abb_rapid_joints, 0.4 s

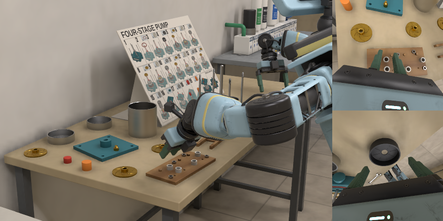R joints 92 71 -62 78 -79 108 -128, 436 -497 67, -32 30 -90, -70 -72 1, 110. L joints 86 90 -75 129 -120 39 30, 471 367 65, 62 -24 -75, -36 -93 1, 30. Torso joints 391. Base. Camera -227 1583 638, 48 -82 -30, -87 -50 0
T_ROB_R: MoveAbsJ [91.6,70.7,-62.1,77.8,-78.7,108.0,-127.5], vmax, fine, tool0;
T_ROB_R: g_MoveTo 110.0;
T_ROB_L: MoveAbsJ [86.4,90.5,-74.8,128.9,-119.9,38.5,30.0], vmax, fine, tool0;
T_ROB_L: g_MoveTo 29.5;
Set_torso [390.6];
Set_base [0.0,0.0,0.0];

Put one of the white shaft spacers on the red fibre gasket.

T_ROB_L: MoveAbsJ [85.9,90.4,-75.2,128.9,-121.0,38.0,30.7], vmax, fine, tool0;
Set_base [-0.1,0.1,0.0];
